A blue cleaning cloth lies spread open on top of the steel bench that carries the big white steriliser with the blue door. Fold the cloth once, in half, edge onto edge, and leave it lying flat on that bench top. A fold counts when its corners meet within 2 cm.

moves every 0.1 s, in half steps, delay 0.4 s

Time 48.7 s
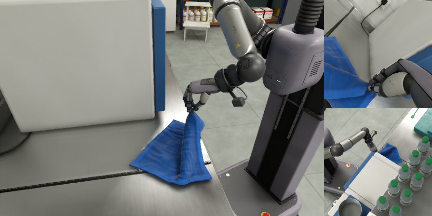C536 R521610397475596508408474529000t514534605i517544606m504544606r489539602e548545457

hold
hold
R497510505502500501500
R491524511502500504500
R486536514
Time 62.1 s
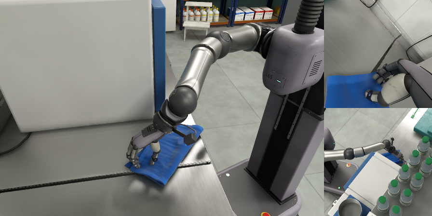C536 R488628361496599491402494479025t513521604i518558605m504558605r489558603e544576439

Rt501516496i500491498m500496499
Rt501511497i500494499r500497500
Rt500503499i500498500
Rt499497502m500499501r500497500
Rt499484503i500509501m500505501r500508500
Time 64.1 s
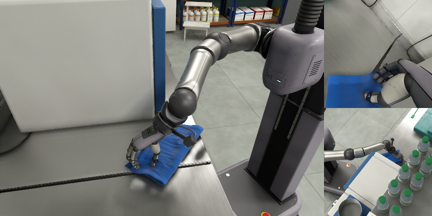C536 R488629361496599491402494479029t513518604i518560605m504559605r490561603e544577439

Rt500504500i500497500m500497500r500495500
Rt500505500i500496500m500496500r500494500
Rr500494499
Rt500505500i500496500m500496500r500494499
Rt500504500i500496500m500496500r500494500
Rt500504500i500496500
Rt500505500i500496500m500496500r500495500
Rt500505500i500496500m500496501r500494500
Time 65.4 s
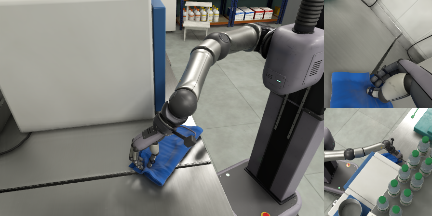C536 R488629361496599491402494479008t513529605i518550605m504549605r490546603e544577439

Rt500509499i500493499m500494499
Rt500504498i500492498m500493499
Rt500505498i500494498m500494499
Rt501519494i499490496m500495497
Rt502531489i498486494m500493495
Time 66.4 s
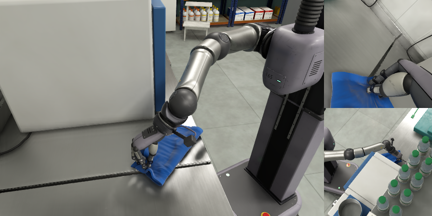C536 R489629361496599491402494479000t512531606i517542605m503544606r490539602e544577439

R516466505498502506500
R516472505498502506500
R512482503
hold
hold
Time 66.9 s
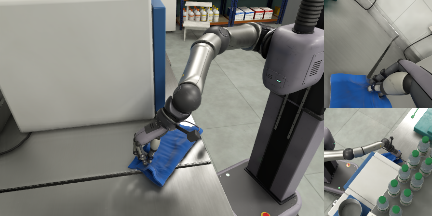C536 R490623361493599489402491481000t512533606i518544606m502544606r490538602e543572442

hold
R506492502501502503500
R511486505499502504500
R518480509500502507500
R519478510499502509500
R519480510
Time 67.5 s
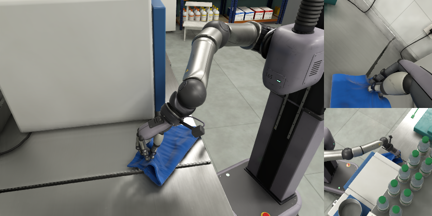C536 R492621362491599489402489481000t512533606i518544606m502544606r490538602e543569443

R516484508498502506500e497484515
R510490507
hold
hold
R503498499
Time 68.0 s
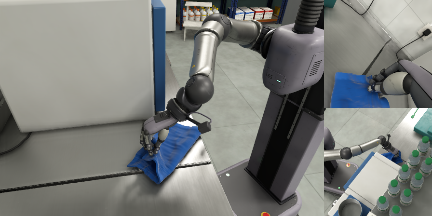C536 R495617364486598488403484483000t512533606i518544606m502544606r490538602e543563446

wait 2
R499500502500502507500
R495502504497502515500
R492506504496504524500
R488508507493506529500
R486512507493506532500
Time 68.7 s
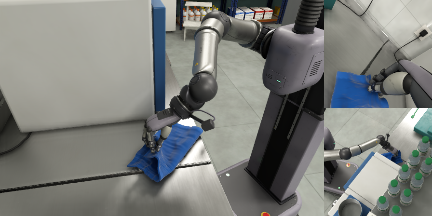C536 R495616364485598488403483484000t512533606i518544606m502544606r490538602e543563446

R483516508495508533500
R484520506496506531500
R486524503497506527500
R492524502
R496522499500502507500
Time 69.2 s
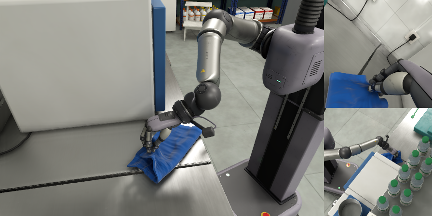C536 R492618365465592485408463488000t512534606i518544606m502544606r490539602e544562445

R499514502
hold
R502500501
hold
hold
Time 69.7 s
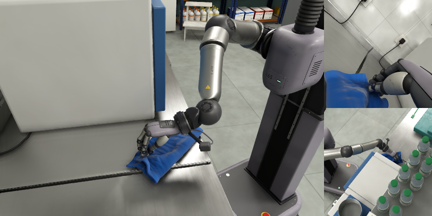C536 R489624366452586485414450492000t512534606i518544606m502545607r490538602e545566442

R498496499t504530486i498483492m502491495r500501501
R494494498500502500500t502514494i499495497m501500497r499509501
R491492499t500494499i500509500m501510499r499514501
R491490499t500487499i499513499m500512499r500515500
R491488499t501485499i500513499m500511499
R491486499m500506499r501507499
R491482499t500496500i500503500m500501500
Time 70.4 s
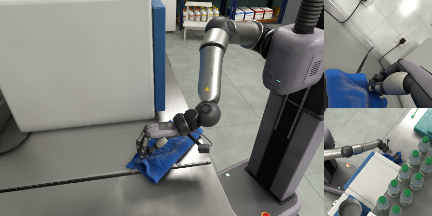C536 R488624366451586486414450492000t512534605i518545606m503547606r489543603e546566441

R492480497
R493478496i500499500
R493480496
R495486497
hold
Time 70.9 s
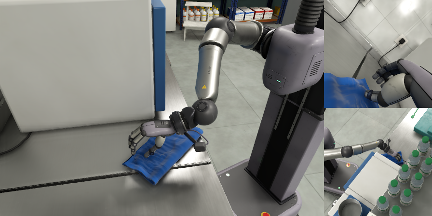C536 R485621365451586486414450493026t513520604i518559605m503558605r490557602e545566441

hold
hold
R509502511501500498500e492494512
R519504525504500498500e491482521
R533504548508500496500e490462534
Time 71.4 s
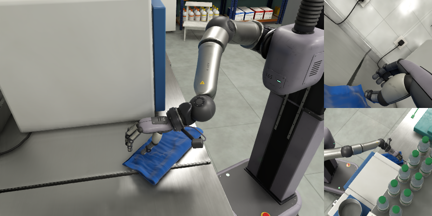C536 R484618365451586486414450492024t513521605i518558605m503557605r490558602e546566441

R544502568512502496500e492448545
R556498585516502494500e494438556
R563498597520502492500
R566500604521502490500
R561504603520504492500
R548514594514502493500
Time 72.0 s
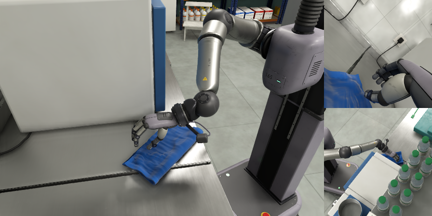C536 R490619374453588491412453490024t513521605i518558605m503557605r490558602e544557449

R532524581512502493500e493480543
R520526564508502496500e490492534
R511524548507502497500
R506522530
R501522517
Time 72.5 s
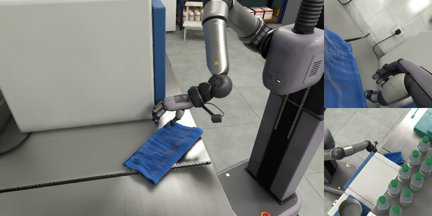C536 R502621397459591503410459485024t513521605i518558605m503557605r490558602e544546462

R499520509
hold
R502506501
R503500499
R501488498
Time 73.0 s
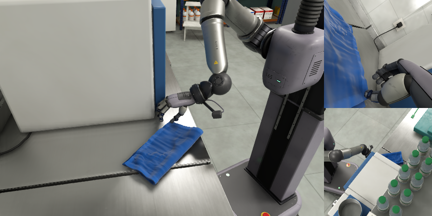C536 R504627406460591506409461485024t513521605i518558605m503557605r490558602e542547464

R501472498
R511454495
R524438489
R542424480
R555418474e532464507
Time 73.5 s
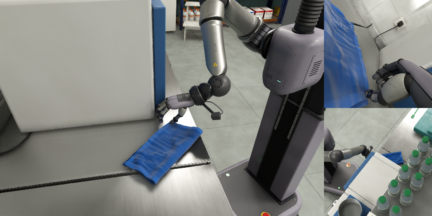C536 R504627406460592507409462485024t513522605i518558605m503557605r490558602e542546465

R561420473e533466505
R559428477e531472501
R549440480
R540454483
R524474489
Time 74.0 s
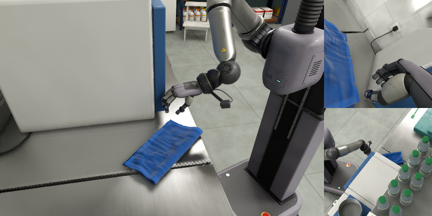C536 R511611402460591506409461485024t513521605i518558605m503557605r490558602e549538467

R511488495
hold
hold
hold
hold
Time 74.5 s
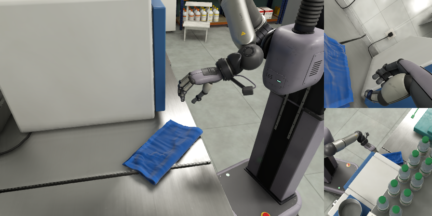C536 R520601399460591507409461485024t513521605i518558605m503557605r490558602e553534467

hold
hold
hold
hold
hold
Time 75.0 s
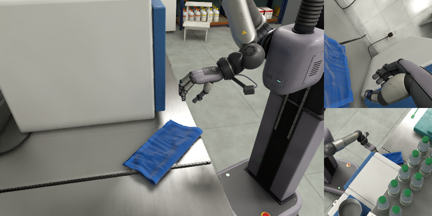C536 R520600399460591507409461485024t513521605i518558605m503557605r490558602e553534467

hold
hold
hold
hold
hold
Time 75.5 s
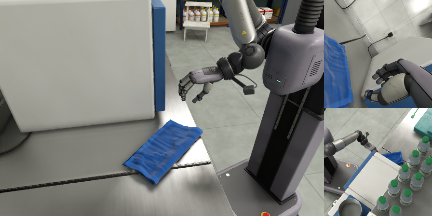C536 R520601399460592507409461485024t513521605i518558605m503557605r490558602e553534467

done
